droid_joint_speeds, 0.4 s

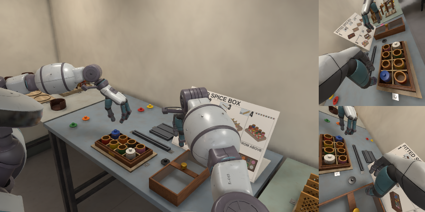R joints 129 26 -79 95 88 -64 6, 772 110 945, 0 0 -100, 45 89 1, 52, tips 21 22 154, 34 94 155, 9 94 155. L joints -19 91 66 113 106 -63 -20, 632 445 915, 0 0 -100, -74 67 0, 24, tips 22 -36 153, 29 -80 155, 6 -81 155. Torso joints 254. Base. Camera 238 -608 1511, 47 77 -43, 86 -51 1

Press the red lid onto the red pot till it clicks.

[0.00, 0.00, 0.01, 0.01, 0.00, 0.00, 0.00, 0.56, 0.000, 0.000, 0.000, 0.000, 0.000, 0.000, 0.000, 0.000, 0.000, -0.31, 0.27, 0.22, -0.66, 0.26, -0.03, -0.47, 0.79, 0.000, 0.000, 0.000, 0.000, 0.000, 0.000, 0.000, 0.000, 0.000, -0.001, 0.000, 0.000, 0.000]
